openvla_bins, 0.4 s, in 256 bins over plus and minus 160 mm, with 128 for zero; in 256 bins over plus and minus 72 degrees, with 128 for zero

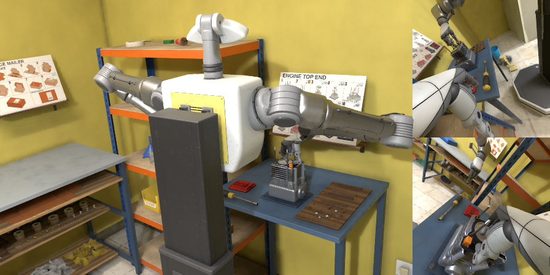R 358 105 1662, 7 93 36, -70 -21 68, 11, tips 16 30 123, 18 68 124, 7 47 79, -11 43 73. L -55 148 1819, 8 95 31, -93 -4 36, 74, tips 9 10 133, 16 -112 134, 6 -47 81, -11 -43 72. Base. Camera 817, -8 -95 -31

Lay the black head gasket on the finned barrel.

126 96 117 128 128 128 17 129 132 127 128 128 128 128 128 128 128 128 127 128 128 128 128 128 128 182 128 128 128 128 128 128 128 128 128 128 128 128 128 128 128
